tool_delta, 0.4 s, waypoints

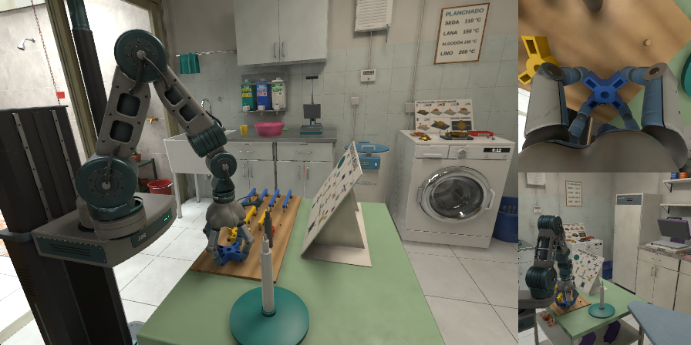R -109 435 641, 0 100 0, -48 0 -88, 78, tips 0 -48 157, 49 0 157, 0 49 157, -49 0 157. Base. Camera 471, -2 30 95, 100 5 0

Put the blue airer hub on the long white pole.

R510508437500500500486t500517496i472500492m500472492r527500492 B500500500
